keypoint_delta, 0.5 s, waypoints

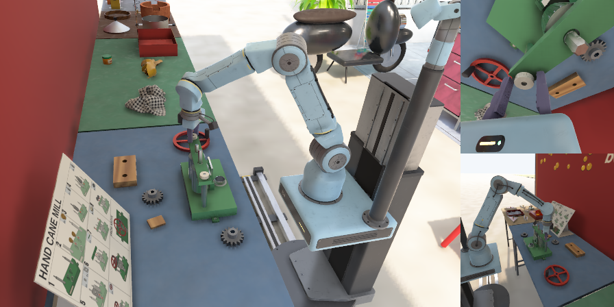R -104 684 1081, -2 100 1, -32 0 -95, 41. Base. Camera 1650, 3 57 82, 100 -5 0

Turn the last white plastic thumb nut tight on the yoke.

R520499505439500483562501509 B500500500
